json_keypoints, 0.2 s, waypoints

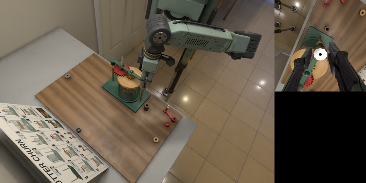R 568 -18 213, 0 0 -100, 98 19 0, 37. Base. Camera 1025 50 807, -54 -11 -84, -36 93 11
{"arm": {"points": [568.2, -17.8, 333.0, 539.9, -23.1, 213.1, 595.7, -12.1, 213.0]}, "base": [0.0, 0.0, 0.000]}

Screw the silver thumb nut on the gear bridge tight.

{"arm": {"points": [568.6, -18.0, 333.2, 556.1, -43.8, 213.3, 580.4, 7.7, 213.2]}, "base": [0.1, -0.1, 0.000]}
